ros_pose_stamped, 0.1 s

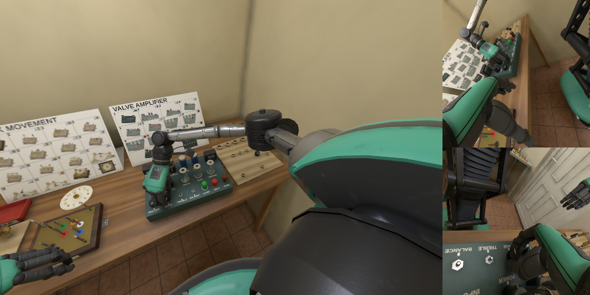R 417 -58 76, -4 1 -100, -64 77 3, 17, tips 15 31 123, 24 63 125, 7 62 124, -10 43 56, -22 42 51. L 315 243 163, 0 0 -100, -26 97 0, 96, tips 15 12 123, 21 -106 124, 4 -106 125, -13 -107 122, -28 -104 102. Base. Head -37 42. Camera 73 -50 589, 58 -45 -68, -60 -80 1
right_pose: {position: {x: 0.4169, y: -0.0583, z: 0.0755}, orientation: {x: 0.340, y: -0.940, z: -0.012, w: 0.016}}
right_gripper: {position: 0.0165}
right_thumb: {thumb_x: 0.0151, thumb_y: 0.0311, thumb_z: 0.1233}
right_index: {index_x: 0.0238, index_y: 0.0626, index_z: 0.1247}
right_middle: {middle_x: 0.0066, middle_y: 0.0625, middle_z: 0.1241}
right_ring: {ring_x: -0.0104, ring_y: 0.0430, ring_z: 0.0557}
right_little: {little_x: -0.0219, little_y: 0.0416, little_z: 0.0509}
left_pose: {position: {x: 0.3150, y: 0.2427, z: 0.1627}, orientation: {x: 0.130, y: -0.992, z: 0.001, w: 0.000}}
left_gripper: {position: 0.0960}
left_thumb: {thumb_x: 0.0151, thumb_y: 0.0120, thumb_z: 0.1231}
left_index: {index_x: 0.0211, index_y: -0.1057, index_z: 0.1242}
left_middle: {middle_x: 0.0040, middle_y: -0.1062, middle_z: 0.1253}
left_ring: {ring_x: -0.0125, ring_y: -0.1069, ring_z: 0.1215}
left_little: {little_x: -0.0281, little_y: -0.1044, little_z: 0.1022}
base: {forward: 0.0000, left: 0.0000, turn_left: 0.000}
head: {pan: -0.645, tilt: 0.733}

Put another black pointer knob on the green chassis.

right_pose: {position: {x: 0.4163, y: -0.0592, z: 0.0652}, orientation: {x: 0.344, y: -0.939, z: -0.009, w: 0.020}}
right_gripper: {position: 0.0017}
right_thumb: {thumb_x: 0.0172, thumb_y: 0.0539, thumb_z: 0.1148}
right_index: {index_x: 0.0214, index_y: 0.0500, index_z: 0.1202}
right_middle: {middle_x: 0.0060, middle_y: 0.0508, middle_z: 0.1195}
right_ring: {ring_x: -0.0102, ring_y: 0.0426, ring_z: 0.0558}
right_little: {little_x: -0.0215, little_y: 0.0415, little_z: 0.0508}
left_pose: {position: {x: 0.3158, y: 0.2427, z: 0.1627}, orientation: {x: 0.130, y: -0.992, z: 0.001, w: 0.001}}
